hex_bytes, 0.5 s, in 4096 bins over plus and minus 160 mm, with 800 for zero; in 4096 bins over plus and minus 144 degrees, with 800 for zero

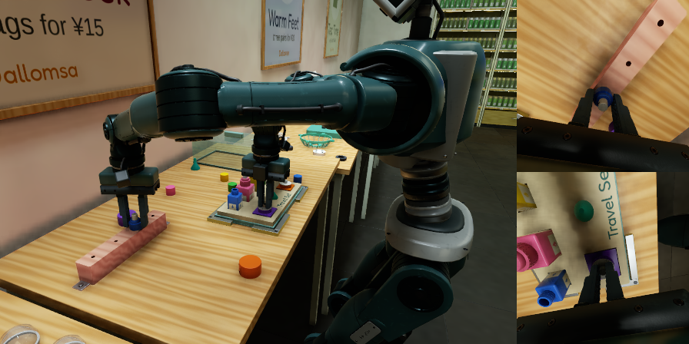R 21 383 769, 0 100 0, 93 0 -38, 10. L -270 374 654, 0 100 -2, -100 0 0, 28. Base. Camera 1283, 0 36 93, 100 -1 0

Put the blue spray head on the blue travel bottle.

7FD801854800800800EEF8007FE80C7FD8007FFCE1800800800
